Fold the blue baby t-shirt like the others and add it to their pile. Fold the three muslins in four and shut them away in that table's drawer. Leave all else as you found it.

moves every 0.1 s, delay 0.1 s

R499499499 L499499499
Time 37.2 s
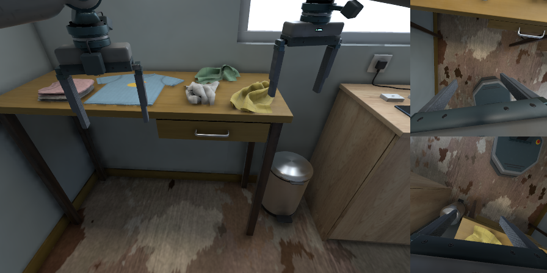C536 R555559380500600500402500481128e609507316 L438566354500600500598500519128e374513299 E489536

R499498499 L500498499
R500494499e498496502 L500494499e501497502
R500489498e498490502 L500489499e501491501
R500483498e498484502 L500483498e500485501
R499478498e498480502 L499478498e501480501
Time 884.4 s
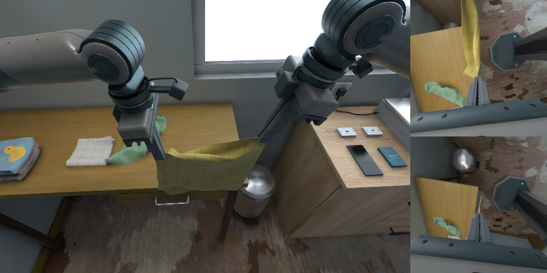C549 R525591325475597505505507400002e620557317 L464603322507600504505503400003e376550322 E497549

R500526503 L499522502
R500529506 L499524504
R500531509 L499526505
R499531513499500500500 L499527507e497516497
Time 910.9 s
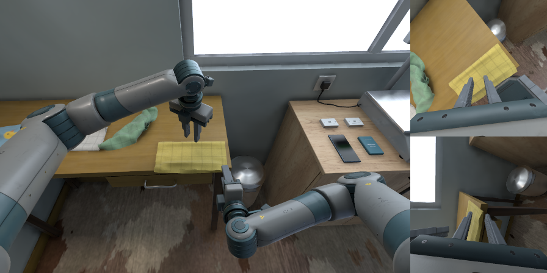C549 R509658343494542591502591459039e594622305 L481639369497599511588508453031e405585329 E497549

R499504499503500500503 L524503511497481498500
R499505499503500499500e499506494 L523503510497481498500
R499506499503501499500e499509491 L523504509497481498500
R499505499503501500500 L521505508497483498500
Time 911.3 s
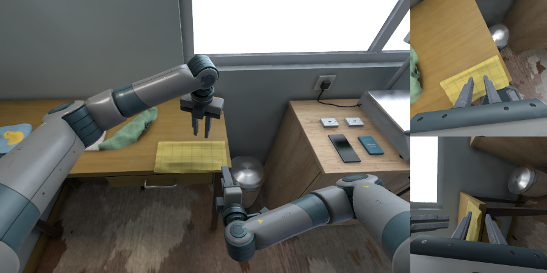C549 R509660343495538592502592462042e593624303 L489640373497600506597504474031e416585331 E497549

R499505499503501500500 L520505507497484498500
R499504499 L517504506498486498500
R499504499502500500503 L514504505498488498500
R499504499 L512503504499490499500
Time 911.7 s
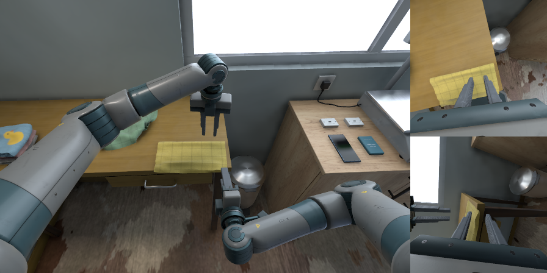C549 R509662343496535594502594465042e592627301 L496642376499600502600501494031e425586331 E497549

R499503499502500500500 L509502503499492499500
hold
L502500500
hold
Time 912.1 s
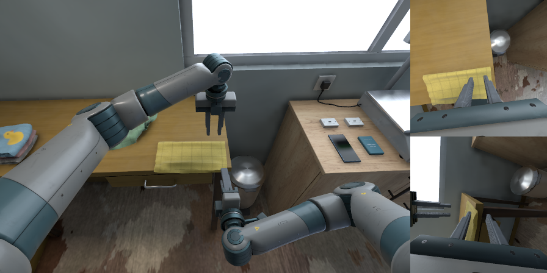C549 R509663343496533594502594467045e592628300 L500644377500600500600500504031e429587331 E497549

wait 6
R498499499 L498498499
hold
hold
hold
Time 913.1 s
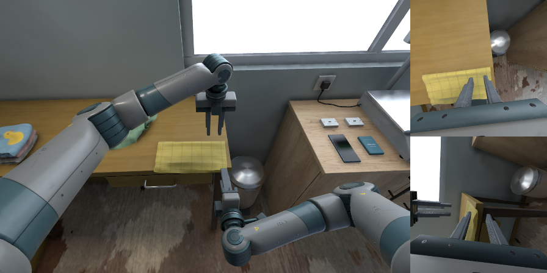C549 R508663343496533594502594467045e592628300 L500644377500600500600500504031e429587331 E497549

hold
R500499501 L502502500
R500499504 L505506500
R500499508 L507510500
R500498510500500500497 L508513501
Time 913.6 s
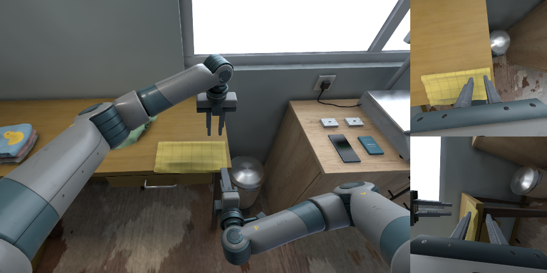C549 R508663344496533594502594467045e592627300 L501645378500600500600500504031e430587331 E497549

R500498510 L509515501
R500498510 L508516501
R499497510 L507516500
R499497510 L506515500
